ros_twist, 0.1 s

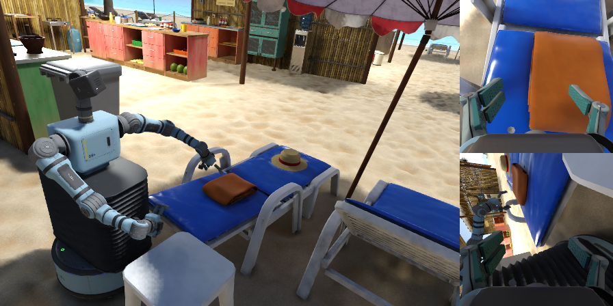R 412 59 542, -31 83 -47, 11 -46 -88, 111. L 283 662 481, 12 49 -86, 99 -10 8, 112. Camera 1223 -721 1473, -46 76 -46, 83 55 7

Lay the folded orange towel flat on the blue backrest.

right_twist: {linear: {x: 0.000, y: 0.000, z: 0.000}, angular: {x: 0.00, y: 0.00, z: 0.00}}
right_gripper: {position: 0.111}
left_twist: {linear: {x: 0.001, y: -0.003, z: 0.005}, angular: {x: 0.00, y: 0.00, z: 0.00}}
left_gripper: {position: 0.112}
